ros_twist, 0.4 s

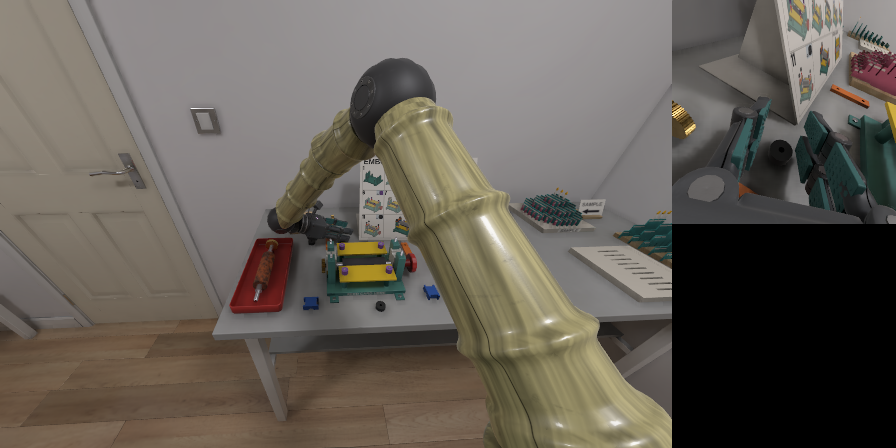R 802 -58 42, 28 -87 -40, -95 -31 1, 40. Base. Camera 140 -4 510, 83 -3 -55, -4 -100 0

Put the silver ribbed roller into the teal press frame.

twist: {linear: {x: 0.010, y: 0.015, z: 0.093}, angular: {x: 0.30, y: 0.09, z: -0.06}}
gripper: {position: 0.060}
cmd_vel: {linear: {x: 0.000, y: 0.000}, angular: {z: 0.000}}
